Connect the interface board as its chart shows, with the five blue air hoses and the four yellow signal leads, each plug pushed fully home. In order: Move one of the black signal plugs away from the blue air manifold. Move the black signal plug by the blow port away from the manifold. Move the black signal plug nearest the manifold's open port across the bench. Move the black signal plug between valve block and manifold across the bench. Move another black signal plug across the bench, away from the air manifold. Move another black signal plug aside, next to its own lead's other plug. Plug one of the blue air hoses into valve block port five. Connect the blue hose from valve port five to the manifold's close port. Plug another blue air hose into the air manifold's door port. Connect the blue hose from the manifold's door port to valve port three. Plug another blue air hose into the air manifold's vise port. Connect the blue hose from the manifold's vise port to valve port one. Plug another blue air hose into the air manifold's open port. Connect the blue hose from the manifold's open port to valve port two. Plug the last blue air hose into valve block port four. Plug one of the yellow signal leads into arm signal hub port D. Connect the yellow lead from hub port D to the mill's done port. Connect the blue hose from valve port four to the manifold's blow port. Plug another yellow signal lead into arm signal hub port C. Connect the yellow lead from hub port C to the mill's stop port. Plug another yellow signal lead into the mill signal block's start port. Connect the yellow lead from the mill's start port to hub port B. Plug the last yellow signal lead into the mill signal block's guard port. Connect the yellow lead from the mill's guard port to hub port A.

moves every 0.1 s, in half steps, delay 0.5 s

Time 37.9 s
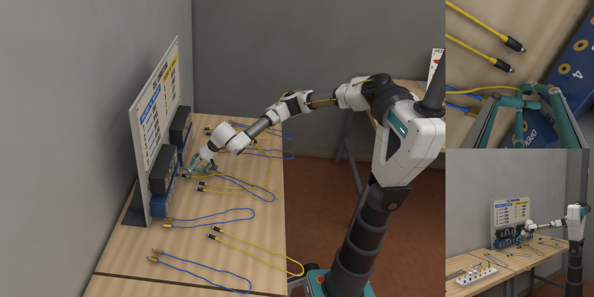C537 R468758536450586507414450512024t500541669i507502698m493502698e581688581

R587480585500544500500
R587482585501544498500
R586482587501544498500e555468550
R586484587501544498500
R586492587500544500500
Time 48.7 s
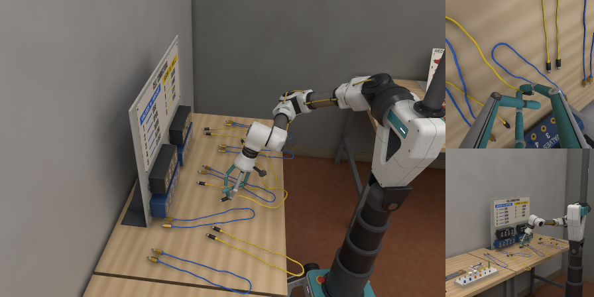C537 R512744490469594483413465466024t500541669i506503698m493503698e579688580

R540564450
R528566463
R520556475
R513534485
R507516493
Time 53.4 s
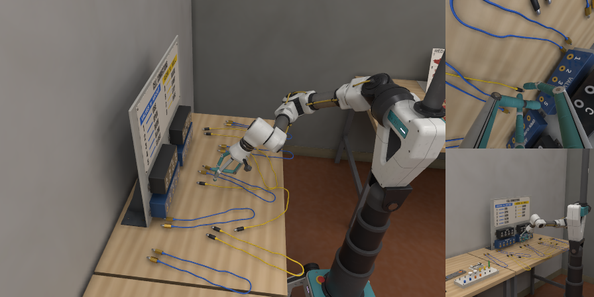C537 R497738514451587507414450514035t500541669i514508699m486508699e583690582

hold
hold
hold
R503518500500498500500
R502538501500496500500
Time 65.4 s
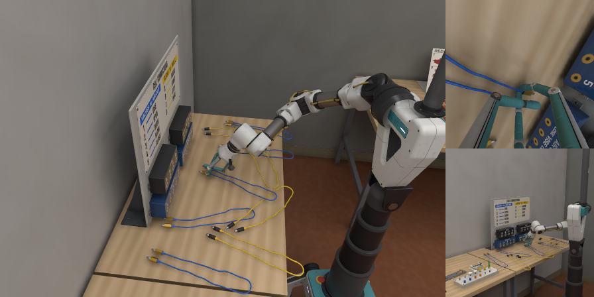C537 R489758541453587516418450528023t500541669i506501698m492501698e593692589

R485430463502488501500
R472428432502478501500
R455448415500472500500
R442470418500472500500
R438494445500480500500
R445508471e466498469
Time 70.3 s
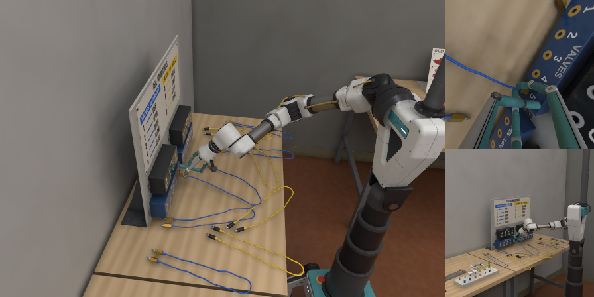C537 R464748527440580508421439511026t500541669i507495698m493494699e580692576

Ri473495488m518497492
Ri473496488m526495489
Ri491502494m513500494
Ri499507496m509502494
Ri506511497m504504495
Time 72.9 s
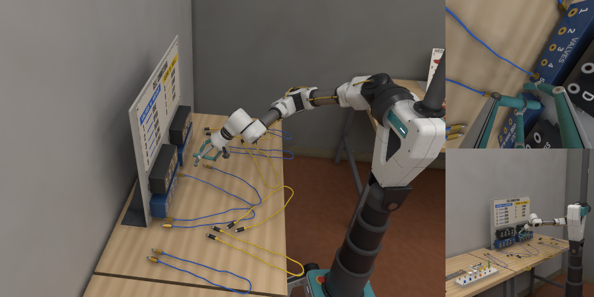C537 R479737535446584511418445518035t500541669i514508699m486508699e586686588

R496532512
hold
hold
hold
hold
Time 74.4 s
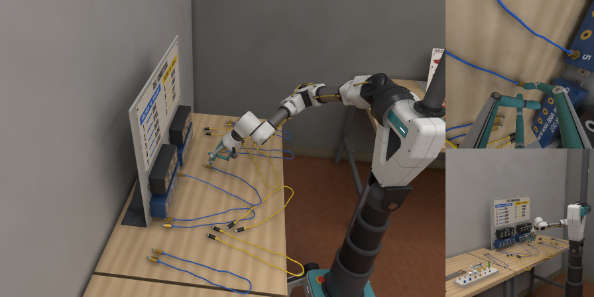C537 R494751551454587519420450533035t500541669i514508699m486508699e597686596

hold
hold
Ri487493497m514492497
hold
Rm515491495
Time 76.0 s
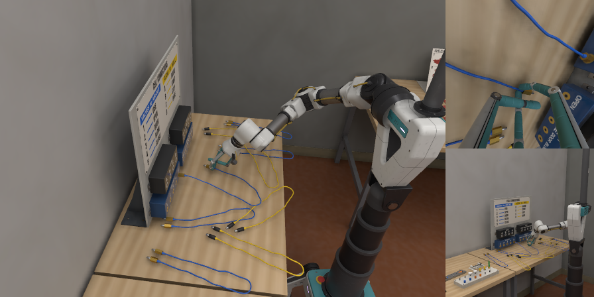C537 R493758551453586519420450533023t500541669i507500698m494500698e598690594

R492436519500490500500
R485434536500480500500
R477446554500470500500
R466460566500464500500
R456478567500466500500
R448492557500472500500
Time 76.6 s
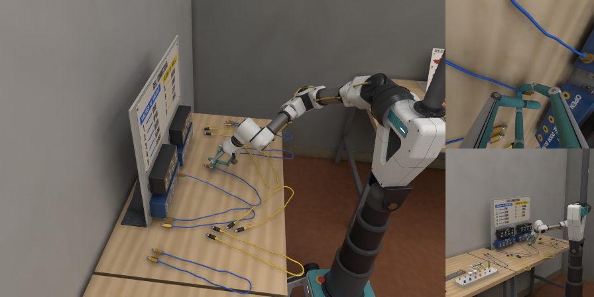C537 R494758551454587519420450533024t500541669i506502698m493502698e598689595

R445504537499482502500
R449510521
R467510506
hold
hold
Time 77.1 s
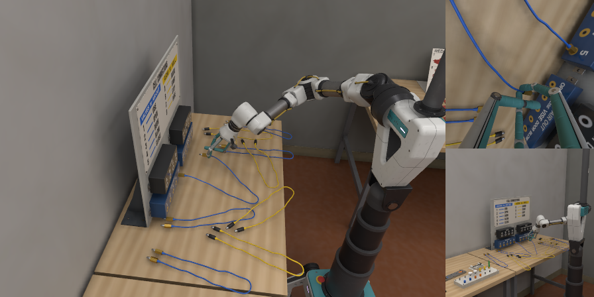C537 R488747561451587510415450517024t500541669i506502698m493502698e601678602

hold
hold
hold
hold
R493498500
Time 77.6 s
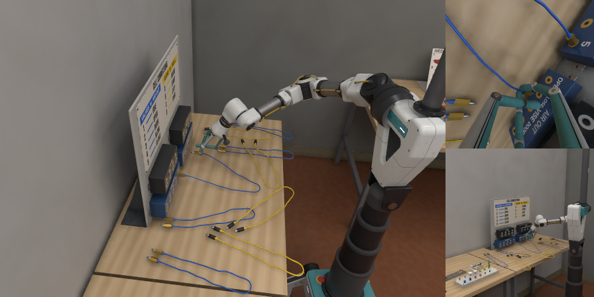C537 R479749566450587505414450511024t500541669i506502698m493502698e598679600

R483498500500498500500
R477498501
R477498501
R483498500
R486496500
R488496499
R488496499
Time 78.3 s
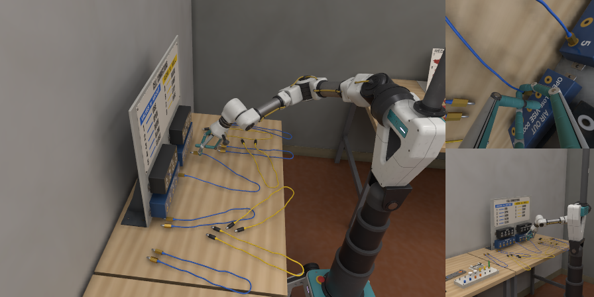C537 R478749566450586506414450511024t500541669i506502698m493502698e597679600

R490496498
R490496498
R490496500
R490496500
R490496500
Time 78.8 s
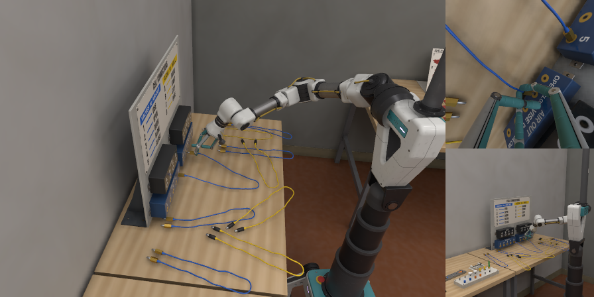C537 R474749566450587505414450510024t500541669i506502698m493502698e595680598

hold
hold
hold
R490494500501500508500
R484494501502500514500
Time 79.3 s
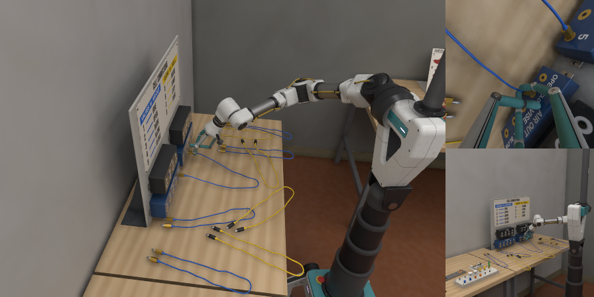C537 R472749566450587505414450510023t500541669i506501698m493501698e593680596

R482496502502500518500
R482494502502500518500
R477492501502500518500
R474490502501500516500e503504500
R472490502501500513500e495502497
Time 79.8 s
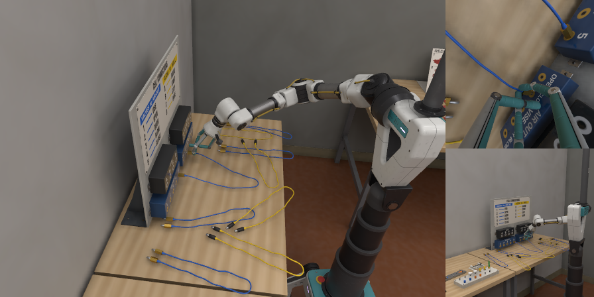C537 R471749567449586505415449510023t500541669i506500698m493500698e593681596

R469488503
R471490504i490514500m514513500
R479492502i488515501m516513500
R493496500i488515501m516512500
R504498498500500503500i487515501m517512500
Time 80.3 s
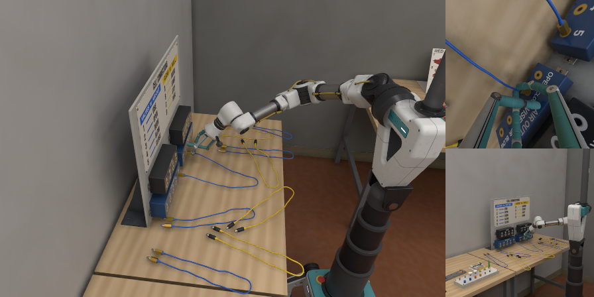C537 R468749567441581506420441509027t500541669i506493696m492493696e595682597

R514502498500500497500i486514501m518512499
R519502497500500490500i484513499m519511497
R515502496498500489500
hold
R505498496
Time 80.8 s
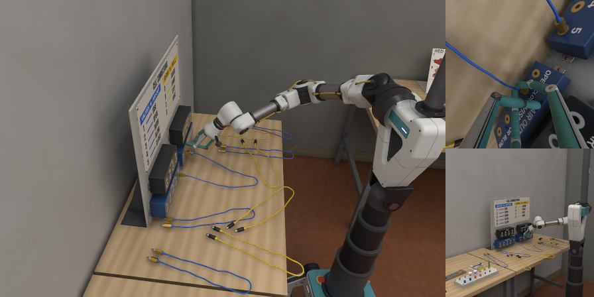C537 R467748567440580506421439509029t500541669i507491696m493491697e595682596

hold
hold
hold
Ri510506500m490506500
Ri513507499m487507499
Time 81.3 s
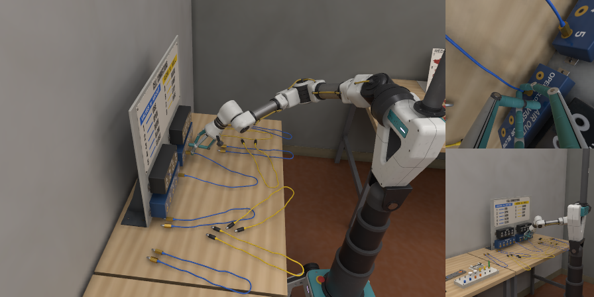C537 R470749567444583506418444510024t500541669i508502700m493502700e595681597

hold
Ri506503500m492504500
Ri497499500m502499500
Ri494498500m505498500
Rm506498500
Ri497499500
Rm502499500
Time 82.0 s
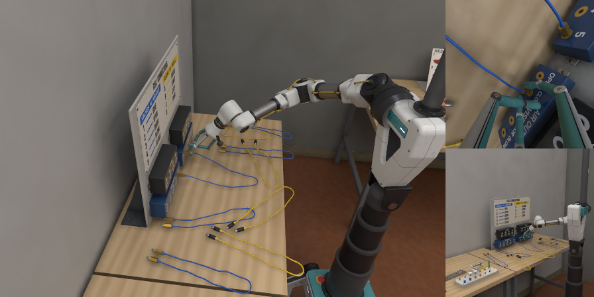C537 R470749567444583505418444510039t500541669i517509700m484508700e595681597

hold
hold
R516478499
R532460500
R556442514
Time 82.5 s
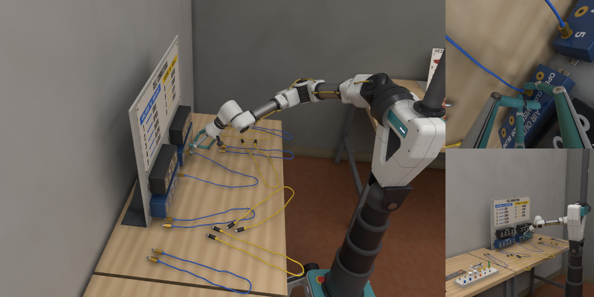C537 R470749567444583505418444510036t500541669i514508699m486508700e595681597

R578438532501500498500
R594444551
R603454562501498496500
R608468568500496493500
R609482571501494488500
R610496569500494490500
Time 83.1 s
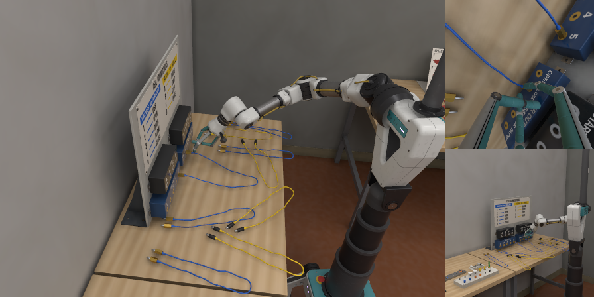C537 R475744568444583506418444510035t500541669i514508700m487508699e598678600

R608508568500496490500
R599518564
R585526557
R551534538
R522538520
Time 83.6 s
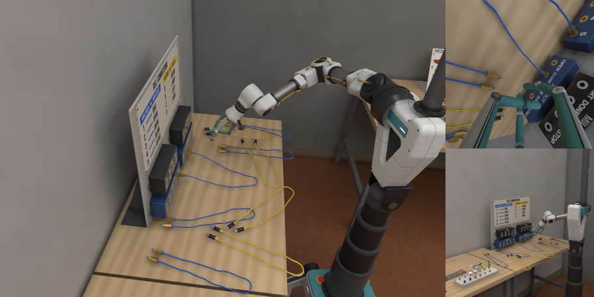C537 R495737581447585505416447508035t500541669i514508700m487508699e615663613

R503528507
R497516500
hold
hold
hold
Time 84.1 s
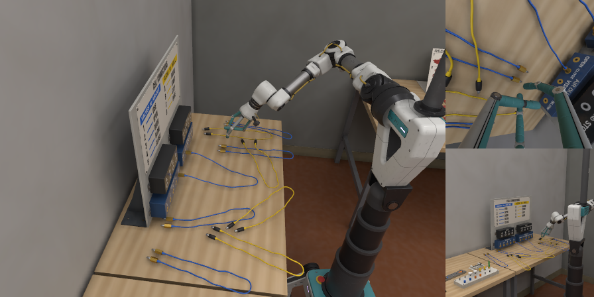C537 R512741592450586505414450507035t500541669i514508700m487508699e628645618

R501518498
R502538497500502500500
R504558498
R504564498
R504556498500502500500
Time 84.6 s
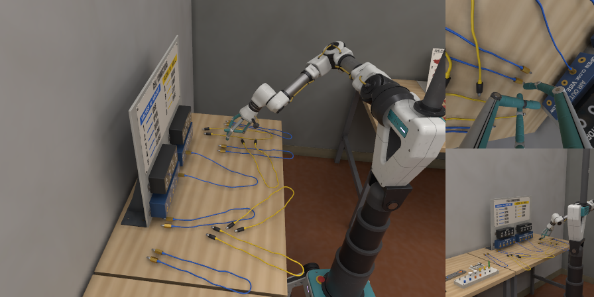C537 R512745593450587504414450507035t500541669i514508700m487508699e628646618

R503544495
R502526497
hold
hold
hold
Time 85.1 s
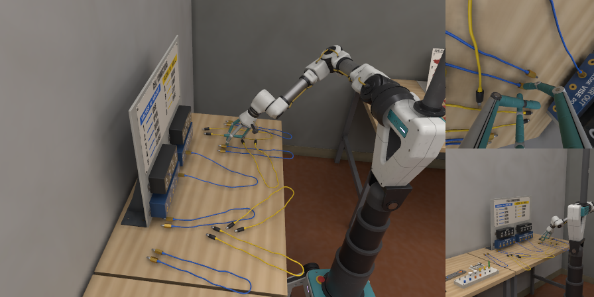C537 R512754593450587505414450508035t500541669i514508700m487508699e626651618

hold
Ri487492497m513493497
hold
Ri488493497m512493497
Ri483492494m516491494
R504500498i477490490m523489490
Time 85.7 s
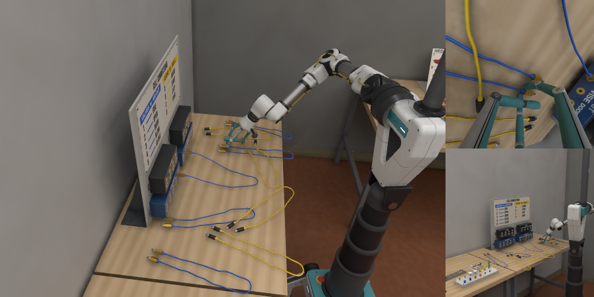C537 R512759593450587505414450509035t500541669i514508700m487508699e625654617

Ri475491489m524490489
Ri474494488m526493488
Ri472497488m528496488
Ri471499488m529499488
hold
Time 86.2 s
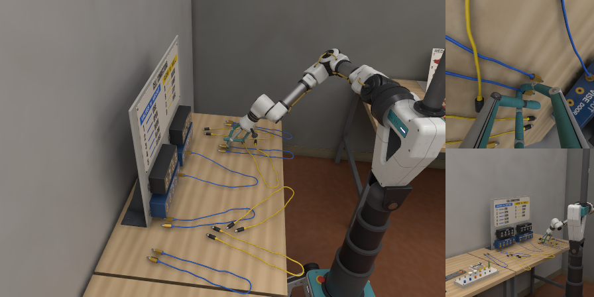C537 R512758593450587505414450509025t500541669i508502699m492502699e625654617

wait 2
R482494497
R461486497
R434472493
R419458490500498500500e455536484
R413444485e448534481
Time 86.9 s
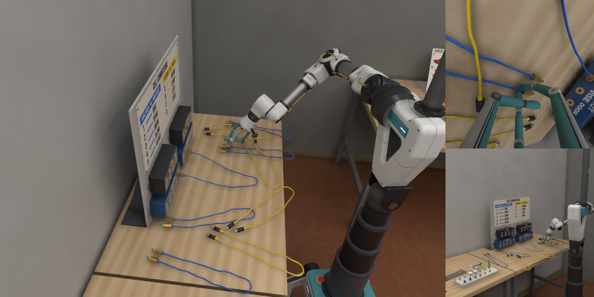C537 R512758593450587505414450509023t500541669i507502698m493502698e625654617

R409436483
R413450485
R419468490
R433490495502500501500
R445502498
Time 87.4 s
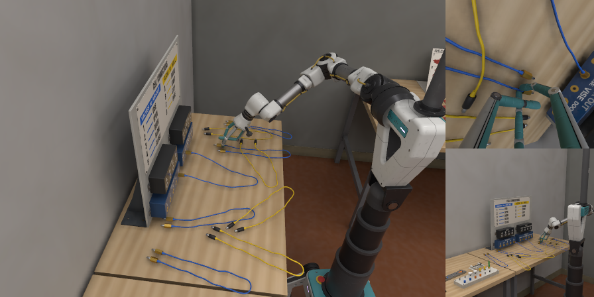C537 R504756593450587505414450509023t500541669i507502698m493501698e621659615

R466506500
hold
hold
hold
hold
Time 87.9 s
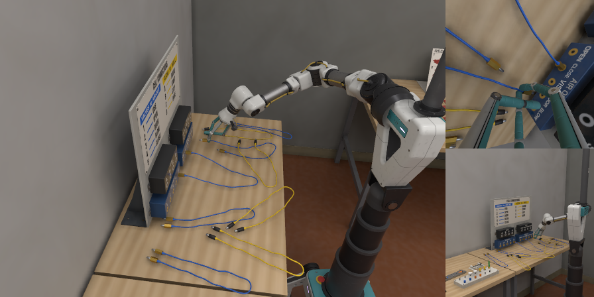C537 R486748590451587504414450508023t500541669i507502698m493502698e610666610

hold
hold
hold
hold
R494496498
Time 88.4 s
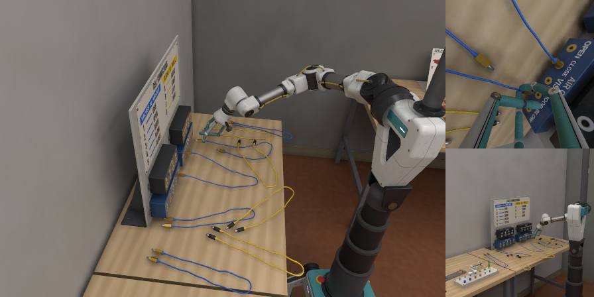C537 R482749591450587504414450508023t500541669i507501698m493501698e606669608

R484494499500502500500
R477494498500504500500
R477494498500506500500
R482494497
R486496500
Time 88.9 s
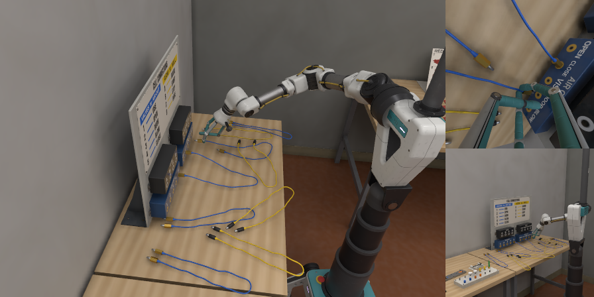C537 R482749591450586505414450508023t500541669i507502698m493501698e606669608

R488496499
R488496499
R490496500
R490498500
R491498499
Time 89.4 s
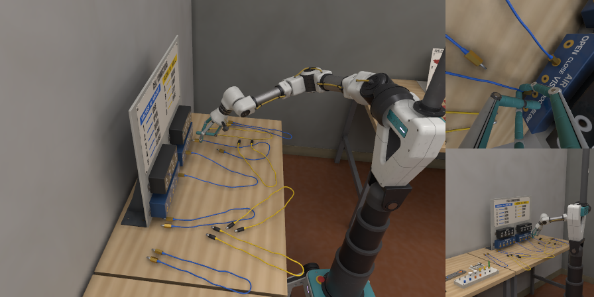C537 R478749591450587506414450510023t500541669i507502698m493501698e603671606

R490498498
hold
hold
hold
hold
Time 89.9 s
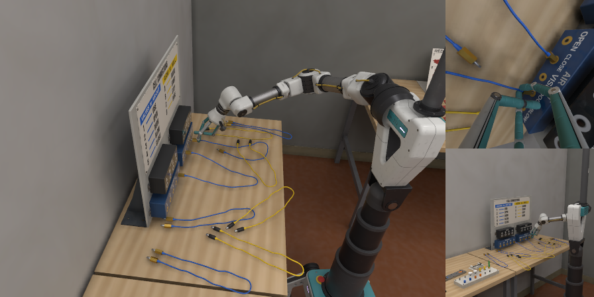C537 R475749592450587506414450510023t500541669i507501698m493501698e601672605

R491496499500500507500
R486496500501500513500
R480496501502500518500
R480496501502500518500
R477492501503500519500
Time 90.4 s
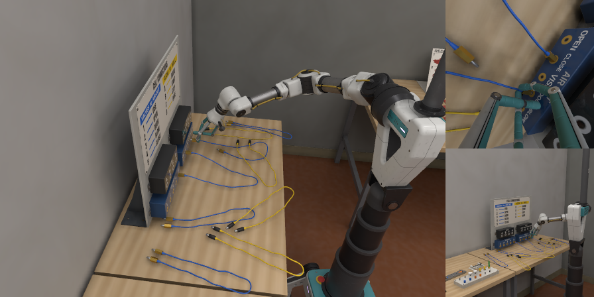C537 R474749591451587506414450510023t500541669i507500698m493500698e600673604

R476492500503500517500
R471490499i491508499m509507499
R468490500i486514499m514514499
R470490501i485513500m515514499
R480492501i483512500m516513499
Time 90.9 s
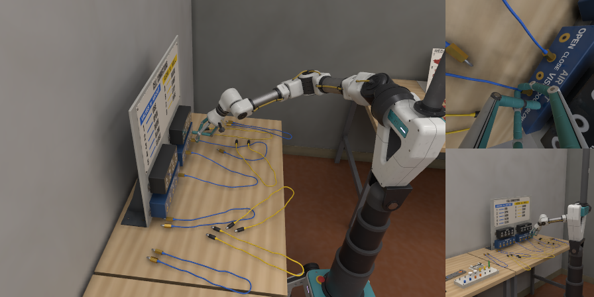C537 R472749592445583506417445510025t500541669i507496697m493496697e601674604

R491494499m517512499
R504498498i482512499m518512498
R514502498500500497500
R519504497498500489500
R517502497
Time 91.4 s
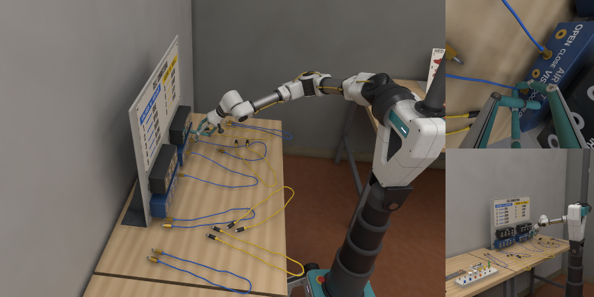C537 R469748592440580507421440509030t500541669i507491695m493491696e601675604

hold
Ri490503494m513501493
Ri489503494m516501493
Ri486503494m519501492
Ri479500491m524498490
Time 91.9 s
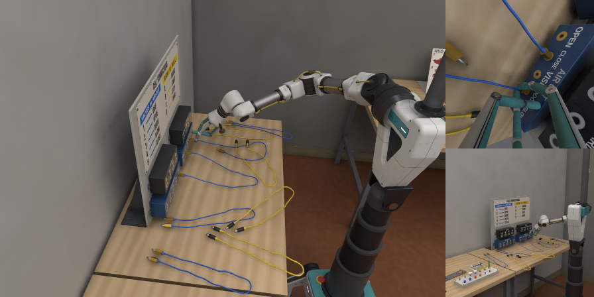C537 R471748592442581507420441509024t500541669i507497699m492497699e602675604

R503494495i473498489m527496488
Ri488504494m512502494
Ri495507495m506505495
Ri501510496m501508496
Ri506510499m497509498
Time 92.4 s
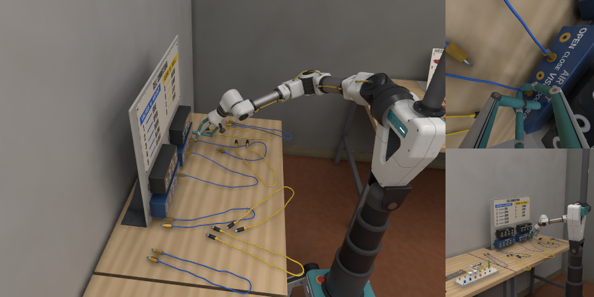C537 R472749592444583507418444510025t500541669i508503698m494503698e602674605

Ri514508504m490508502
Ri516503506m484505506
Ri507496505m487498506
Ri497493502m492495505
Ri492495500m503496501
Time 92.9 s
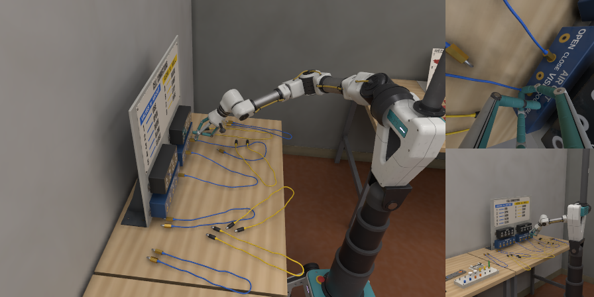C537 R473749592444583507418444510026t500541669i506508694m495507694e603674605

Rm506500500
Rm506501500
hold
Ri499500500m502500500
hold
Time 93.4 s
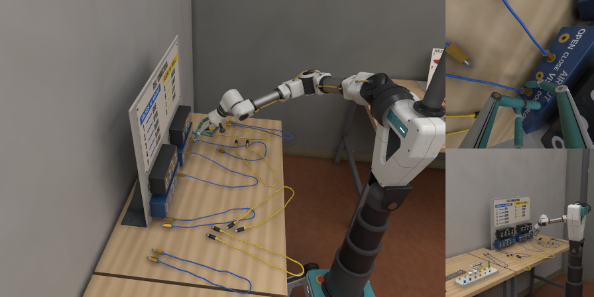C537 R472749591444583507418444510042t500541669i518509700m480507700e602674605

hold
R517478497
R532462493
R560452483500510497500e535460530
R582458474498522496500
R598470464497534493500
R607482458497540493500
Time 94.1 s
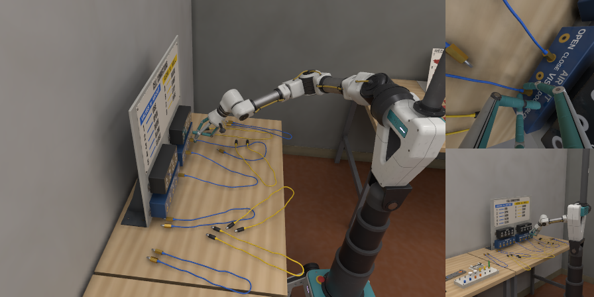C537 R473749592444583507418444510035t500541669i514508699m486508700e602674605

R612486454497542493500
R614490455497544493500
R606492459497542493500
R590498462499538494500
R554512474499526494500
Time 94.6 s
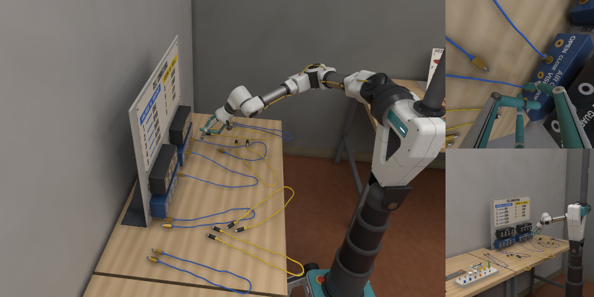C537 R484742589446584511418445518035t500541669i514508699m487508700e609668610

R523526484
R502524494
hold
hold
hold
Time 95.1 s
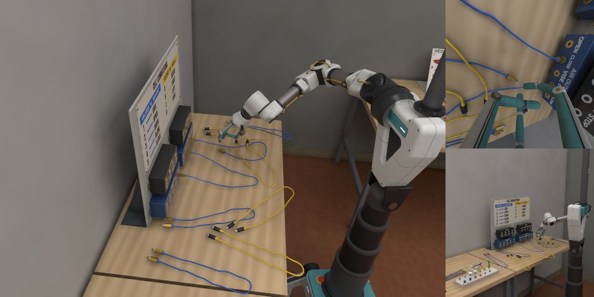C537 R505741581454586524425449541035t500541669i514508699m487508700e615665612

hold
R501518498
R502538497
R502558497
R503564495502500501500e499524492
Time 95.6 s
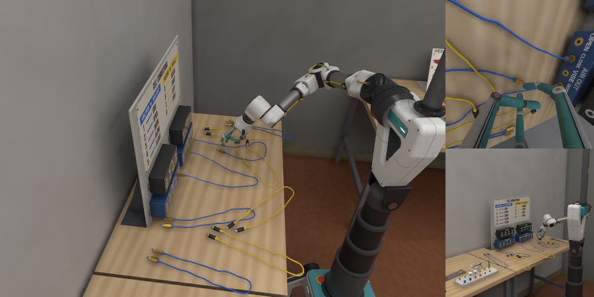C537 R508745580458587526427450546035t500541669i514508699m487508700e614668611

R502558497e497520493
R504544498
R504526498
hold
R502502497
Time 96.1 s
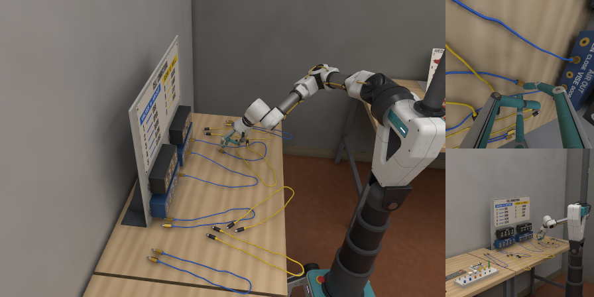C537 R508750580458587526426450546035t500541669i514508699m487508700e614670610

hold
hold
Ri487493497m513492496
hold
Rm516491495
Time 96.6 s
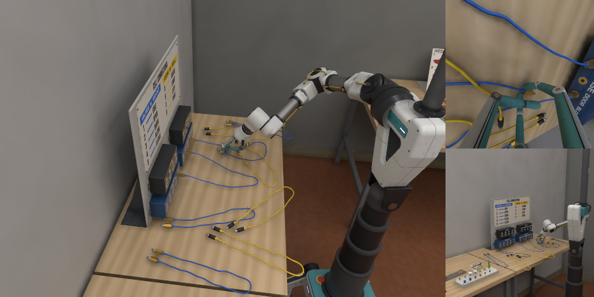C537 R508758580458586527427450546035t500541669i514508699m487508700e613674609

Ri486493495m520490492
Ri479491492m522490490
Ri476493491m524491489
Ri473495489m526493488
Ri471498488m527496488
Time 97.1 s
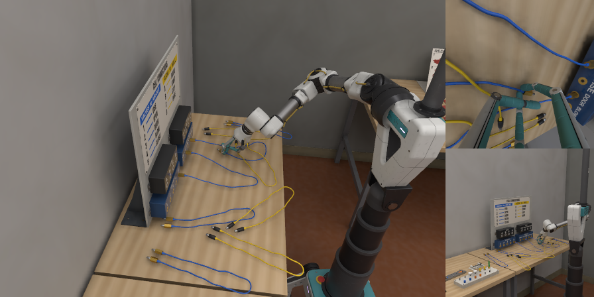C537 R508759580457586527427450546026t500541669i508503698m492503699e613674609

Ri470501488m529498488
hold
hold
hold
hold
R482482495500494500500
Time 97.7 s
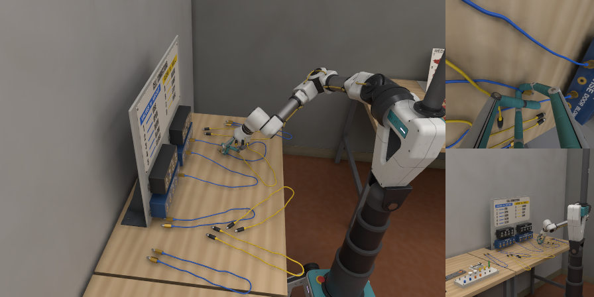C537 R508758580457586527427450546023t500541669i507501698m494501698e613674609

R463464486500486500500
R440440468500476500500
R432428448500470500500
R430422425500466500500
R435428404500464500500
R446444385500468500500
R459462369500474500500
